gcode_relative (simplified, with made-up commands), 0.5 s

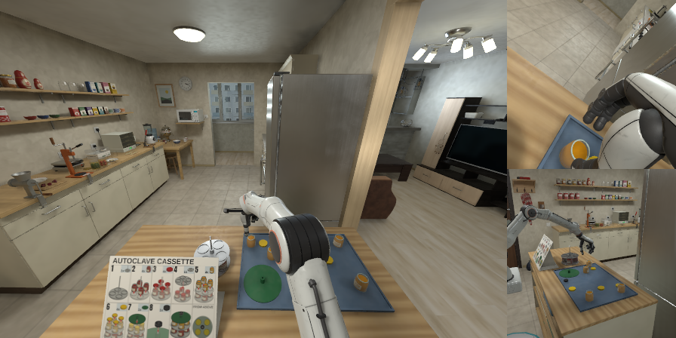R 808 194 150, 0 0 -100, 100 2 0, 58, tips 21 27 177, 34 106 178, 9 106 178, -14 58 93, -31 55 84. Base. Camera 36 157 819, 93 0 -37, 0 -100 0

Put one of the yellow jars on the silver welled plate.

G91 G1 X12.2 Y-19.9 Z-43.4 A-0.1 B0.9 C0.9 S58.4
